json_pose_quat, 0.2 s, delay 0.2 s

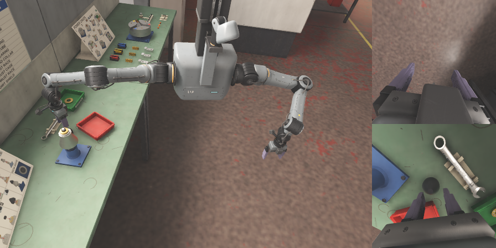R 129 -785 984, 0 0 -100, -72 -69 0, 46. L 298 444 843, 0 0 -100, 0 -100 0, 94. Base. Camera 1147 -259 2043, -68 12 -72, 9 99 8
{"right": {"position": [0.129, -0.785, 0.984], "rotation": [0.000, -0.920, 0.391, 0.000], "gripper": 0.046}, "left": {"position": [0.298, 0.444, 0.843], "rotation": [0.000, 1.000, 0.000, 0.000], "gripper": 0.094}, "base": [0.000, 0.000, 0.000]}

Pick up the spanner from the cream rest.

{"right": {"position": [0.119, -0.798, 0.985], "rotation": [0.001, -0.789, 0.615, -0.001], "gripper": 0.040}, "left": {"position": [0.297, 0.444, 0.843]}}
